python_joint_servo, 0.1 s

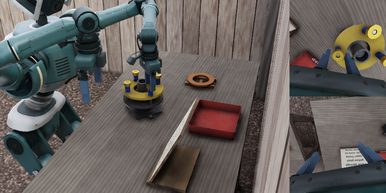R joints 152 55 -122 101 -54 105 -148, 377 -298 349, -1 -1 -100, -16 99 -1, 110. L joints 110 31 -103 107 -75 83 -67, 421 94 157, 1 0 -100, -65 76 -1, 41. Torso joints 383. Base. Camera 861 -1167 898, -30 81 -51, 94 33 -3
right.servo_j([2.647, 0.962, -2.135, 1.769, -0.950, 1.833, -2.585])
right.gripper.move(0.110)
left.servo_j([1.915, 0.543, -1.799, 1.861, -1.310, 1.443, -1.172])
left.gripper.move(0.041)
torso.move(0.383)
base.move(0.000, 0.000, 0.000)

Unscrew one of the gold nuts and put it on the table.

right.servo_j([2.646, 0.962, -2.135, 1.770, -0.951, 1.831, -2.584])
left.servo_j([1.883, 0.549, -1.765, 1.857, -1.326, 1.469, -1.663])
